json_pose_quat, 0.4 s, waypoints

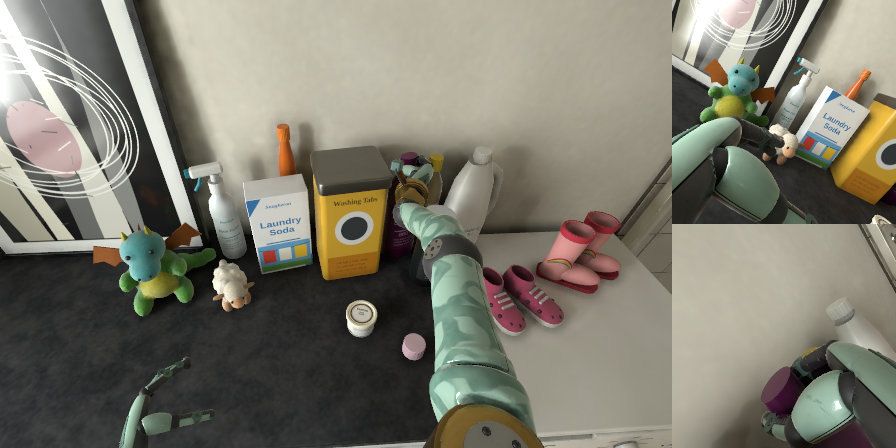R 456 -691 294, 89 -44 -11, -44 -90 0, 13, tips 11 25 103, 18 53 104, 3 50 104. L 429 -95 170, -17 -95 -26, -98 18 1, 81, tips 13 10 103, 18 -89 104, 3 -89 105. Camera 119 -74 715, 49 -55 -67, -75 -67 0
{"right": {"position": [0.456, -0.691, 0.294], "rotation": [0.151, 0.726, -0.171, 0.649], "gripper": 0.013, "thumb": [0.011, 0.025, 0.103], "index": [0.018, 0.053, 0.104], "middle": [0.003, 0.050, 0.104]}, "left": {"position": [0.429, -0.095, 0.170], "rotation": [0.467, 0.511, -0.609, 0.387], "gripper": 0.081, "thumb": [0.013, 0.010, 0.103], "index": [0.018, -0.089, 0.104], "middle": [0.003, -0.089, 0.105]}}

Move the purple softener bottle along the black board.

{"right": {"position": [0.454, -0.687, 0.307], "rotation": [0.152, 0.723, -0.169, 0.652], "gripper": 0.000, "thumb": [0.015, 0.047, 0.095], "index": [0.017, 0.034, 0.098], "middle": [0.003, 0.045, 0.102]}, "left": {"position": [0.427, -0.091, 0.171], "rotation": [0.467, 0.511, -0.608, 0.388]}}
